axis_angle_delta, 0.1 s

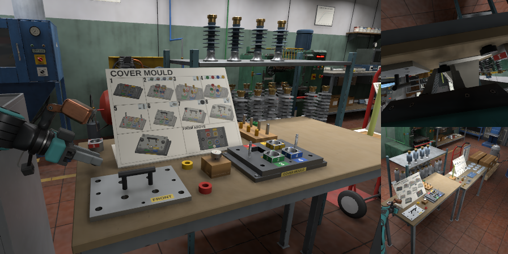R 633 60 37, 79 -31 -53, 36 93 0, 29. Base. Camera 320 -503 315, 76 58 -30, 61 -79 1

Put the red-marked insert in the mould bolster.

position: 0.0 0.0 -0.6; rotation: 0.45 0.89 -0.07 0.1; gripper: 1.9
base: 0.0 0.0 0.0
